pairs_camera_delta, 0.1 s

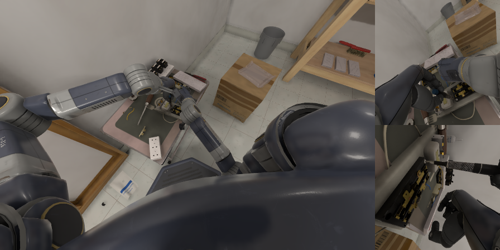R 17 -159 700, 48 -33 81, -80 -54 26, 13, tips 18 27 106, 18 67 108, 7 44 74, -10 40 66, -21 39 59. L -83 -127 585, -2 43 90, -38 83 -40, 5, tips 13 -37 124, 23 -54 125, 6 -59 125, -10 -43 56, -22 -42 51. Camera 1084, 0 -44 -90

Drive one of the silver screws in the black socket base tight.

R: position x=+0 y=+0 z=+0 grip=+1 thumb thumb_x=+0 thumb_y=+0 thumb_z=+0 middle middle_x=+0 middle_y=+0 middle_z=+0 ring ring_x=+0 ring_y=+0 ring_z=+0 little little_x=+0 little_y=+0 little_z=+0 | L: position x=+1 y=-2 z=+1 rotation rx=+0.0 ry=-10.6 rz=-21.9 grip=-5 thumb thumb_x=+2 thumb_y=-15 thumb_z=-5 index index_x=-1 index_y=+4 index_z=-2 middle middle_x=+0 middle_y=+10 middle_z=-4 ring ring_x=+0 ring_y=+1 ring_z=+0 little little_x=+1 little_y=+1 little_z=+1
